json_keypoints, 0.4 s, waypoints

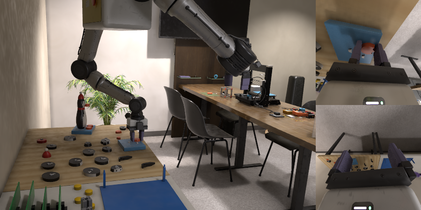R 536 -103 1136, 0 0 -100, 0 -100 0, 94. L 184 191 834, -1 0 -100, 100 -8 -1, 34. Base. Camera -377 -1110 1323, 45 87 -22, 89 -45 4
{"right": {"points": [536.0, -103.2, 1255.6, 536.1, -46.2, 1135.6, 536.1, -160.2, 1135.6]}, "left": {"points": [185.5, 191.3, 953.6, 211.2, 188.8, 833.4, 157.5, 192.8, 833.9]}, "base": [0.0, 0.0, 0.000]}

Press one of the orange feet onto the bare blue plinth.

{"right": {"points": [536.0, -103.5, 1255.5, 536.1, -46.5, 1135.5, 536.1, -160.5, 1135.5]}, "left": {"points": [185.2, 191.4, 941.6, 194.6, 190.0, 821.6, 174.1, 191.6, 821.7]}, "base": [0.0, -0.1, 0.000]}
